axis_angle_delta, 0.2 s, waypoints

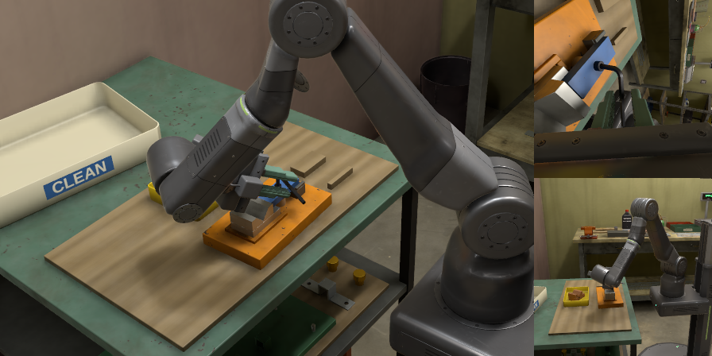R 414 71 108, -37 -78 -50, -22 -45 87, 22. Base. Camera -311 938 939, 54 -61 -58, -78 -62 -7

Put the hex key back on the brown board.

position: 0.0 0.0 0.1; gripper: 0.0
